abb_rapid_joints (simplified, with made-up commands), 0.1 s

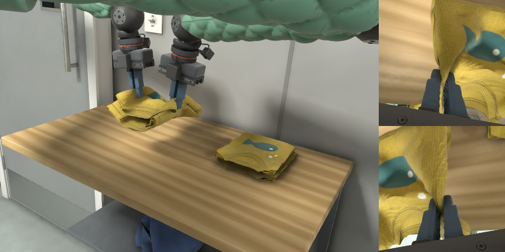R joints 85 46 -98 112 85 -72 65, 711 -136 989, 0 16 -99, 1 -99 -16, 7. L joints 97 30 -113 108 91 -61 77, 709 -3 990, 1 -16 -99, 1 -99 16, 7. Torso joints 782. Base. Camera -13 -658 1283, 78 51 -37, 56 -82 5
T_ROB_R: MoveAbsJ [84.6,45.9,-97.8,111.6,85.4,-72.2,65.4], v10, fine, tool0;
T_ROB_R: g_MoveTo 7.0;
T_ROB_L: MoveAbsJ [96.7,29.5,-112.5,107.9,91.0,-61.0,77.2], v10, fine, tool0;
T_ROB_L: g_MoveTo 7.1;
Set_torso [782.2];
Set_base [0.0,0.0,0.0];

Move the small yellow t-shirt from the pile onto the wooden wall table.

T_ROB_R: MoveAbsJ [84.2,43.9,-98.0,113.1,84.2,-71.9,69.1], v200, fine, tool0;
T_ROB_R: g_MoveTo 6.3;
T_ROB_L: MoveAbsJ [97.1,32.6,-113.5,110.9,90.0,-60.9,77.2], v200, fine, tool0;
T_ROB_L: g_MoveTo 6.3;
Set_base [0.0,0.1,0.0];
